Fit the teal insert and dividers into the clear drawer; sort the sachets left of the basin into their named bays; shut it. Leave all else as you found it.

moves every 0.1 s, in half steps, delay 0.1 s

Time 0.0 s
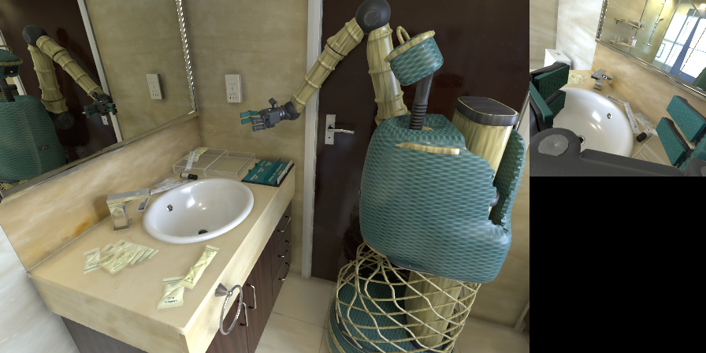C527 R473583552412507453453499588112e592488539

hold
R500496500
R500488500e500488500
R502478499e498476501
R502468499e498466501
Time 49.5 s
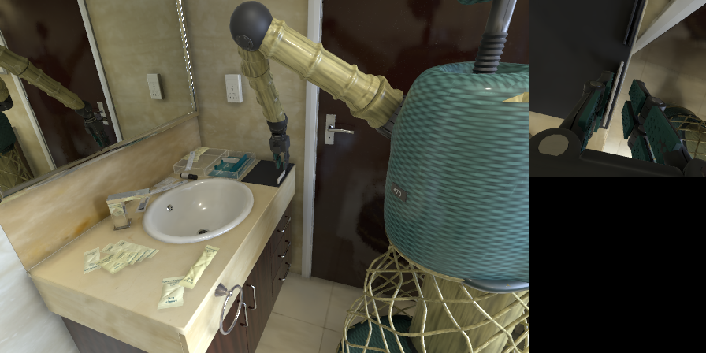C527 R511637558508596525594500467024e489495462

R499542498
R500536497498502501500e491516529
R499520498e496508518
R499506498500500500500e499502506
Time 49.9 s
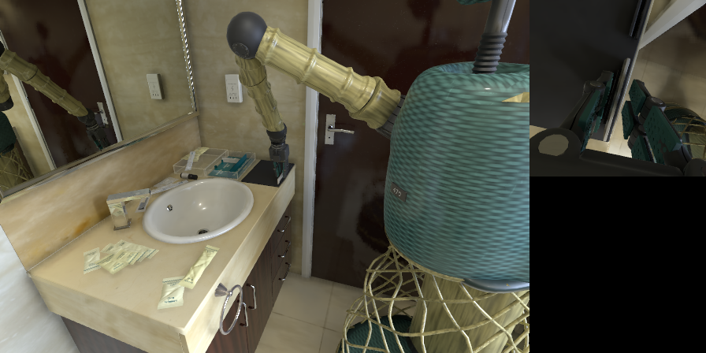C527 R510646558509596525594500467024e486500468

Re501498502
hold
hold
hold
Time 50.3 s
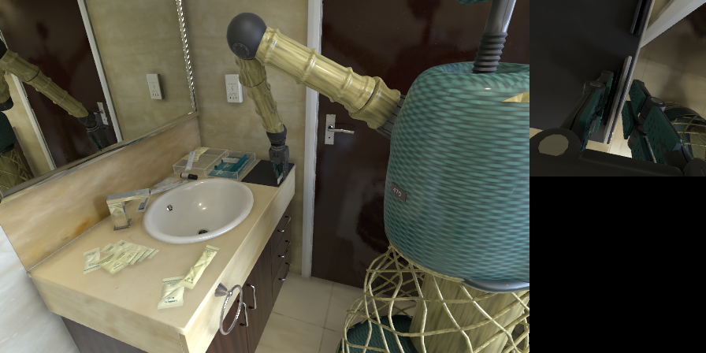C527 R510648558509597524594500466024e486500469

R500498500500500500476
hold
hold
hold
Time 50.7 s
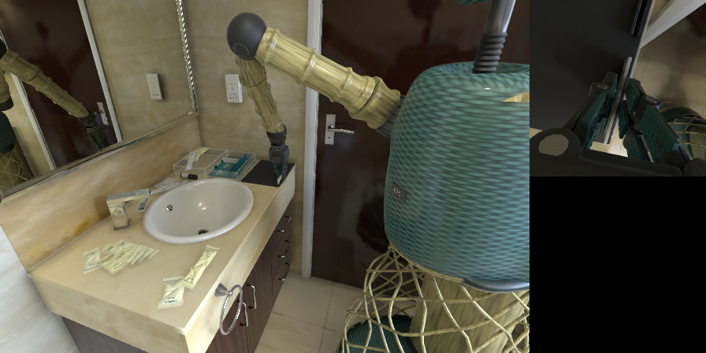C527 R510647558509597524594500466004e486500469

hold
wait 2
R500498500
R500494500
R500490500
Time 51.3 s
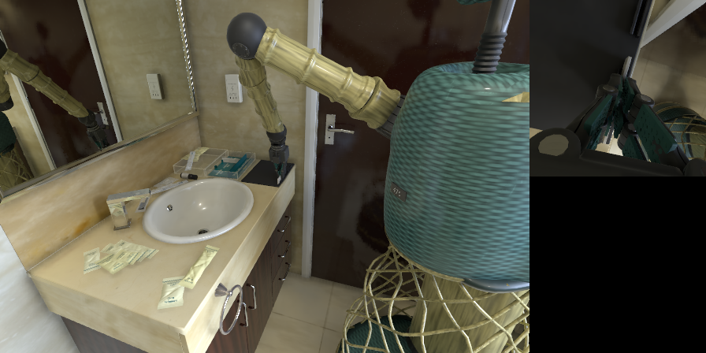C527 R510647558509597524594500466003e486500469

R502488499
R502486499
R500480500
R500474500
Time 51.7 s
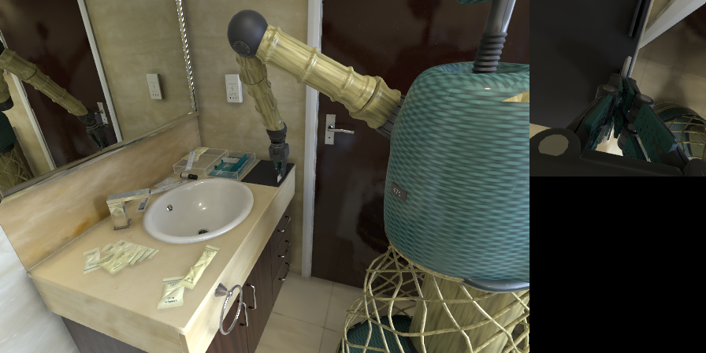C527 R510645558509597524594500466003e487498467

R502464499
R502450499
R486442505500490500500
R458442517500474500500
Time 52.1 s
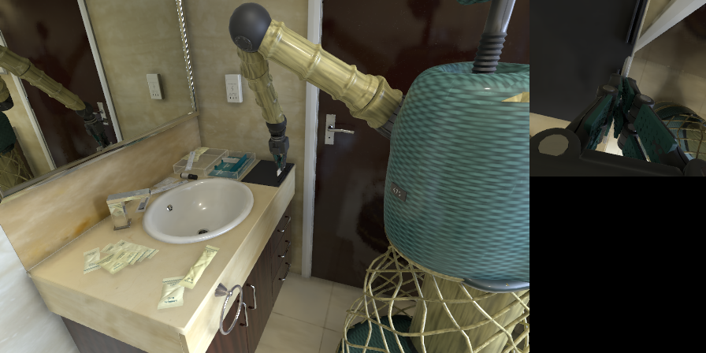C527 R510635558508597524594500467003e489495462

R435458529503460500500
R419482538504452502500e521466536
R413496540504446502500e520466562
R410500540503444505500e519470568
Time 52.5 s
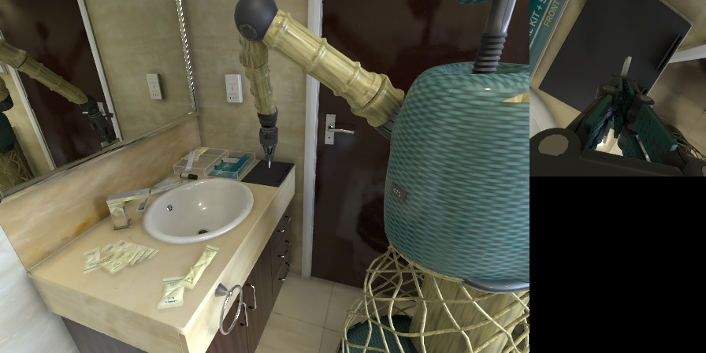C527 R495628565500596527600500498003e493488462

R410500535503444505500e520474572
R411500534502446503500e518480573
R410498535501444502500e516486574
R410500535500444500500e514494574
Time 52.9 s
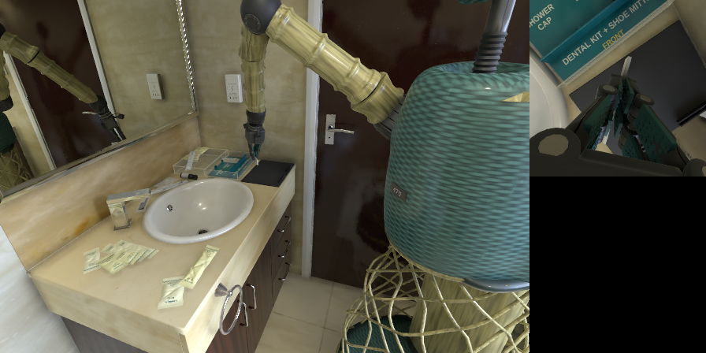C527 R475628573488596526592501539003e496484476

R413502533500444500500e510502572
R416502533500444500500
R417504532500444500500
R419506531500446500500
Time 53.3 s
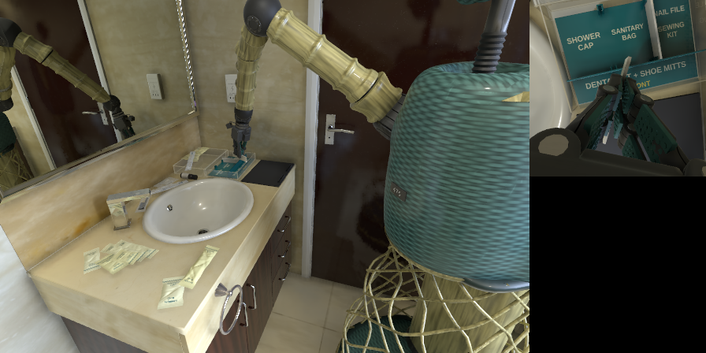C527 R456629580480596519567500574003e497486490

R421508530497448500500
R425510526497450500500
R444518521500460500500e500530559
R469530512501478502500e501524546
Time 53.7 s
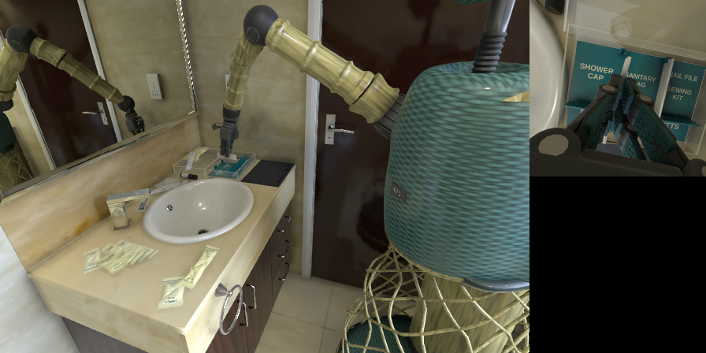C527 R439631587476597509534500594003e495493502

R490530503500492503500e498520528
Re499508513
R500502497500500500500
hold
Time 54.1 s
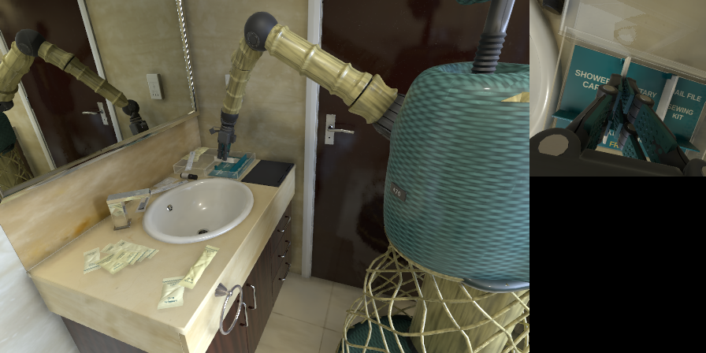C527 R436636588475597507528500596003e495497509

hold
hold
hold
R502502499
R500506500
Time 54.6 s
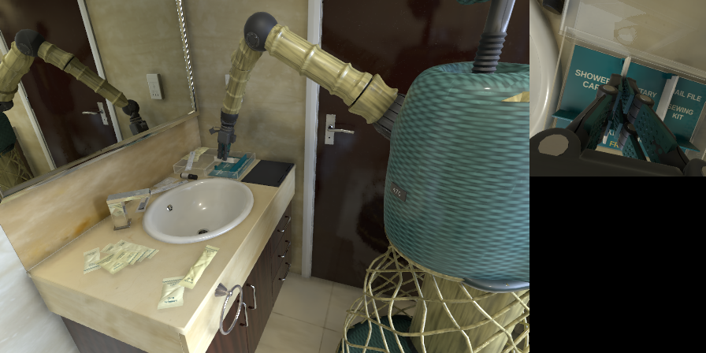C527 R436636588475597507528500596003e495497509

R501510502
R501510502
R500508500
R500506500
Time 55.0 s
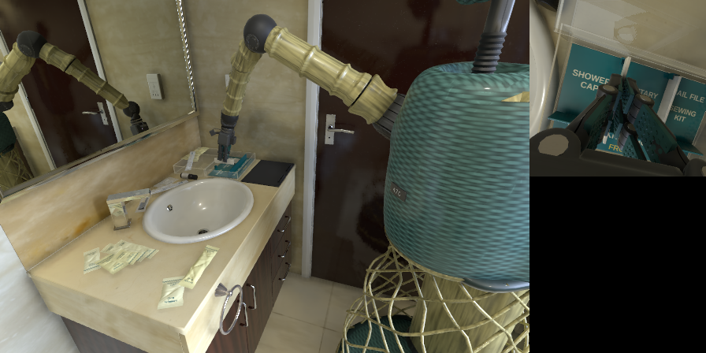C527 R436639588475597507528500596003e494498510

R502508499
R502510499
R502508499
R503506498
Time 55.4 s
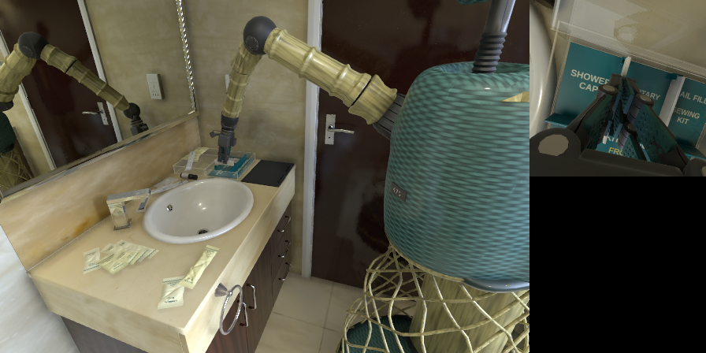C527 R436641588475597507528500596003e494500511

R503506498
R502506499
R502504499
R502506499
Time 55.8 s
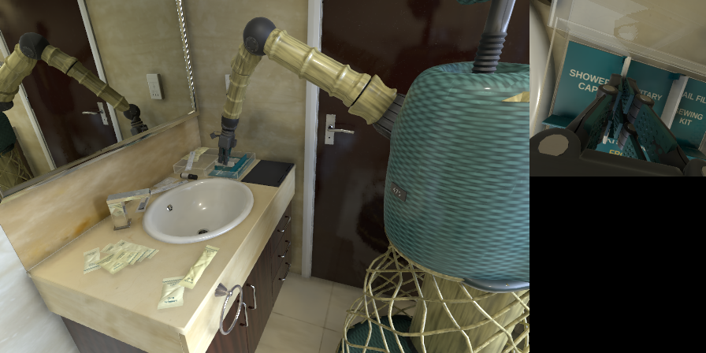C527 R436642588475597507528500596003e494500511

R502506499
R500508500
R500508500
R502508499
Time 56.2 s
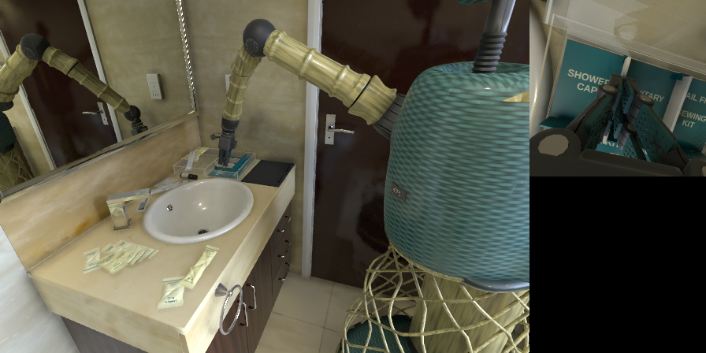C527 R436644588475597507528500596003e493502512

R502506499
R500504500
R500504500
R500506500
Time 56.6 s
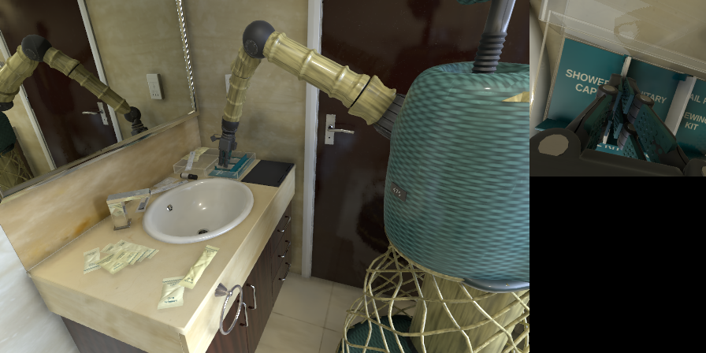C527 R436646588475597507528500596003e493503512

hold
R502498499
hold
hold
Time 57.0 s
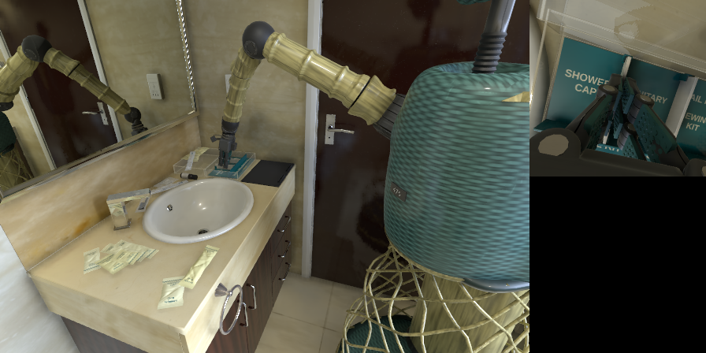C527 R436646588475597507528500596003e493503512

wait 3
R500498500500500500540
R500498500500500500540
R500496497500498500540
R500494497501498502540
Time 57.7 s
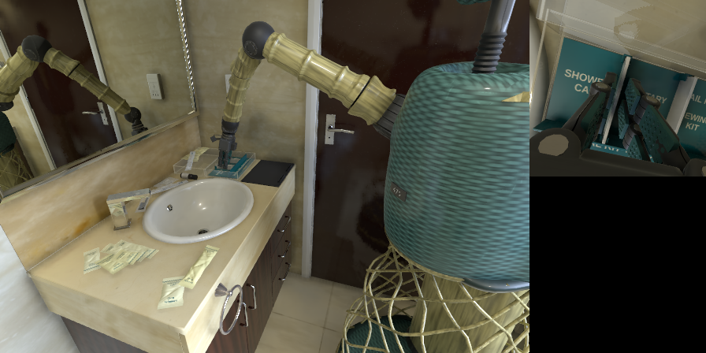C527 R436646588476597507528500596026e493503512

R502490499501500502540
R502470499500500500540
R499444496500500500530
R500416483498496501500
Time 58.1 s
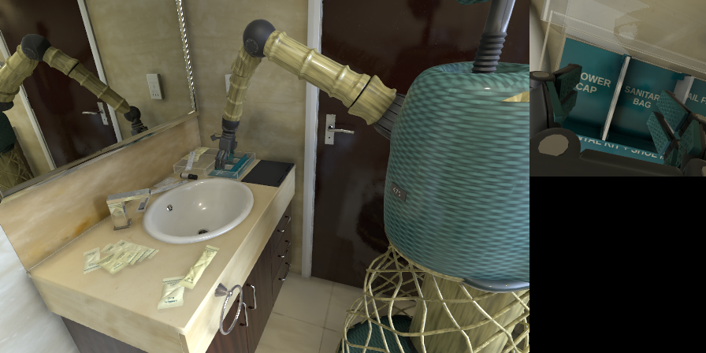C527 R437644588475597507528500596098e494501512

R502402464497492502500
R492412430494482502500e534430461
R483436401491472501500
R480454386490470503500
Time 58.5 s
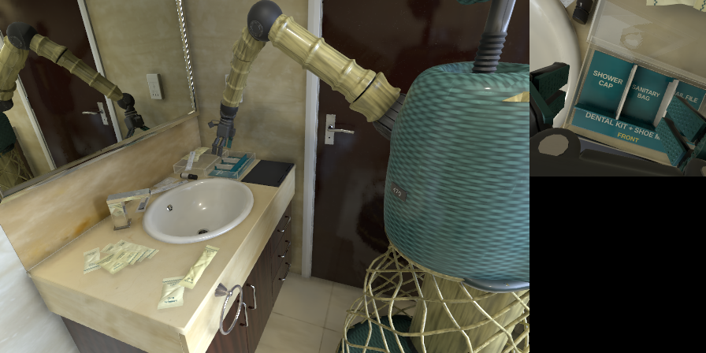C527 R436625580473596503520503598112e499488504

R481460381490468503500
R483460380489468505500e534454476
R486458377487468507500e540454486
R492460378487468507500e539456489
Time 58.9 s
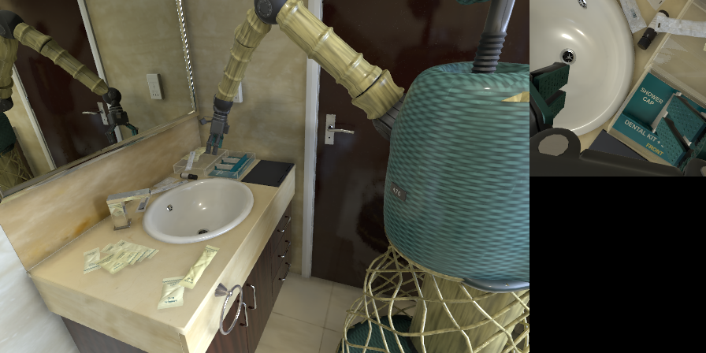C527 R431615555471595490497510599112e506476497

R493460377487470509500e540458494
R495460376487470512500e544458500
R500460377487470512500e546460506
R508460377488472514500e551462513
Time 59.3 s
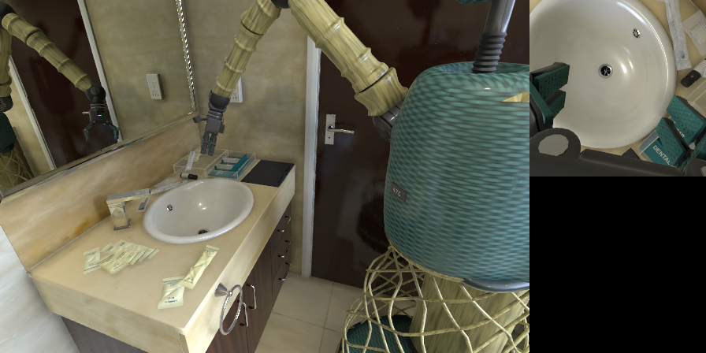C527 R430607528469592475474517595112e516467494

R512462379489472515500e553464519
R516462378491472519500e555466525
R519464378492474520500e554470530
R525466377495474521500e554474538
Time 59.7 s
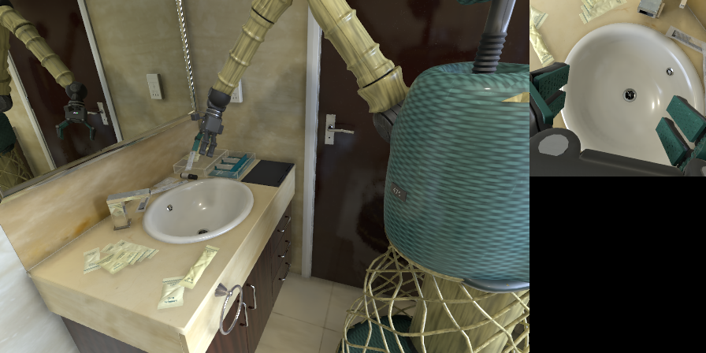C527 R432598502465586462452519586112e527458497

R529468379495474521500
R531470382496476522500
R534472382499476523500
R534474390501478522500
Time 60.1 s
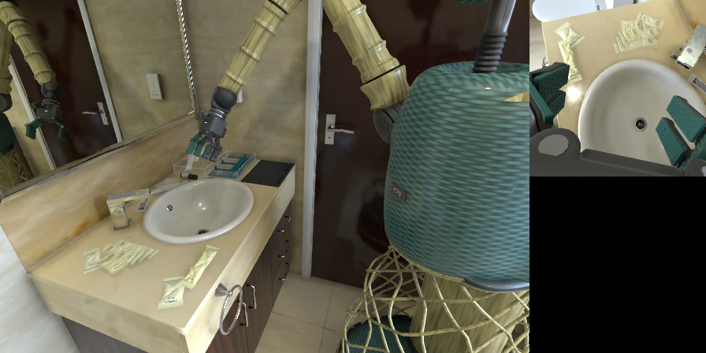C527 R438592476460578453435512575112e538454506

R532474396500480520500
R522480420499482516500
R513486446499486508500
R505492472
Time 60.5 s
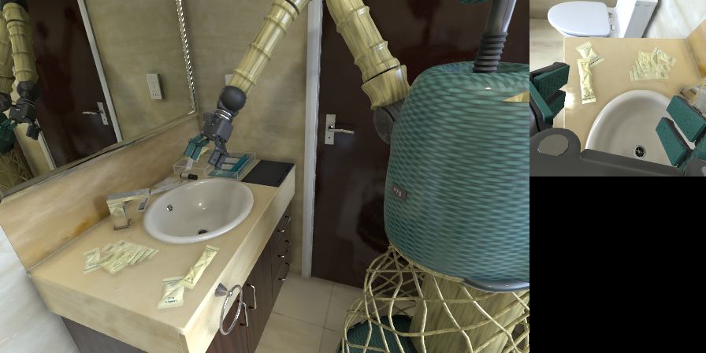C527 R445587454456573447423500564112e544455517

R502496489498498501500e500508517
Re500510520
hold
R498504497
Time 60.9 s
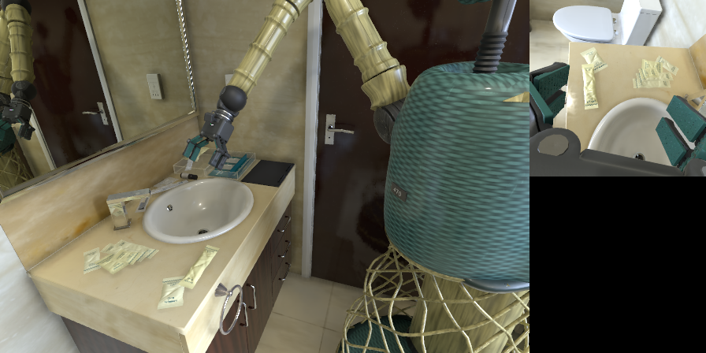C527 R445585450457572446421500562112e544456519

R498520477508494497500
R498540460518486494500
R496564436526480491500
R496582422527474490500
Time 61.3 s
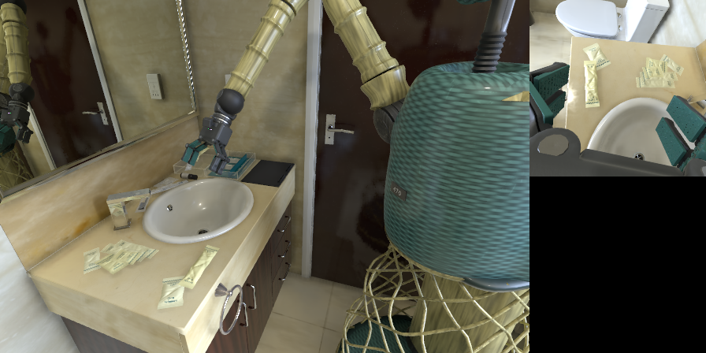C527 R445590447461576448418498558112e539454509

R495596425522474489500
R497604434515476490500
R496602444510478490500
R497594451509480491500
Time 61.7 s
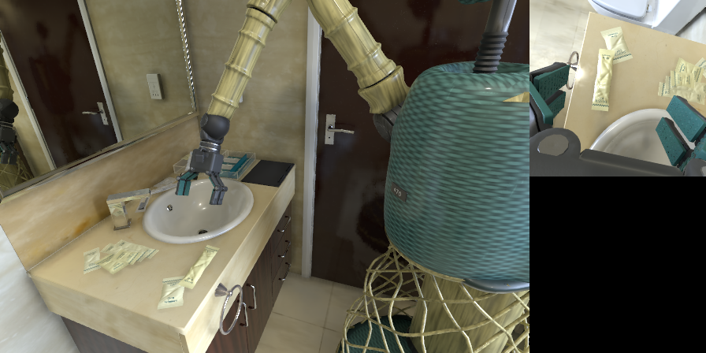C527 R444608432475586455410496542112e520460479

R498574460505484494500
R499550471504490495500
R499524488
hold
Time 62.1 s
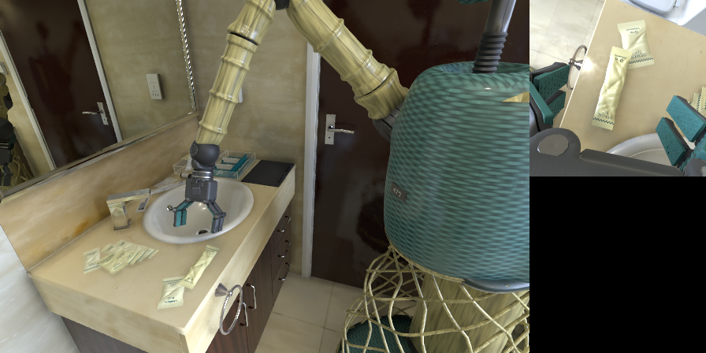C527 R443627421488590458404500528112e507471466

hold
hold
R500516493500500500460
R497536482500500500460
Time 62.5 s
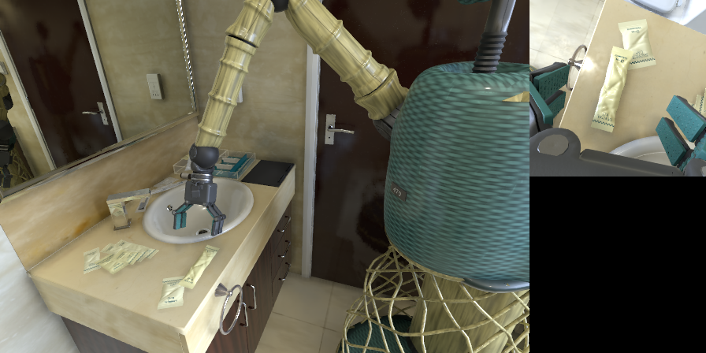C527 R443628421488590458404500528112e507472465

R494556475500500500460
R493568473501498502466
R495568476
R497560482
